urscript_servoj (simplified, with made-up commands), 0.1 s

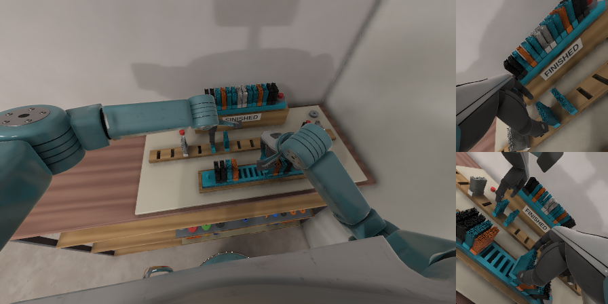R joints 15 22 -25 133 6 -97 33, 415 -176 901, 0 0 -100, 100 0 0, 29, tips 16 15 124, 16 75 125, 6 45 63. L joints 83 9 -98 84 40 -73 86, 547 -14 895, 0 0 -100, -100 0 0, 39, tips 15 -9 124, 15 -84 125, 6 -43 74. Torso joints 326. Base. Camera 133 -11 1370, 56 -9 -82, -15 -99 0
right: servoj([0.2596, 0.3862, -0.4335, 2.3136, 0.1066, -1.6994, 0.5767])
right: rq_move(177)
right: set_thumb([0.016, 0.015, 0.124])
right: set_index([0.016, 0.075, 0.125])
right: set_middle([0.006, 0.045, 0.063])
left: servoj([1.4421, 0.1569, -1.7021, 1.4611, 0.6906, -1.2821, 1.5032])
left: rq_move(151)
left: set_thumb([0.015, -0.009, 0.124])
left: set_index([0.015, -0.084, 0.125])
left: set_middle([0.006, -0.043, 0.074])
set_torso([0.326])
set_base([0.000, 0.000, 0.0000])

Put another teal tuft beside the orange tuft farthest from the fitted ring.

right: servoj([0.2209, 0.3929, -0.4419, 2.2750, 0.0839, -1.6230, 0.5812])
right: rq_move(217)
right: set_thumb([0.017, 0.031, 0.121])
right: set_index([0.017, 0.059, 0.122])
left: servoj([1.4399, 0.1563, -1.7030, 1.4591, 0.6886, -1.2804, 1.5037])
left: set_thumb([0.016, -0.010, 0.124])
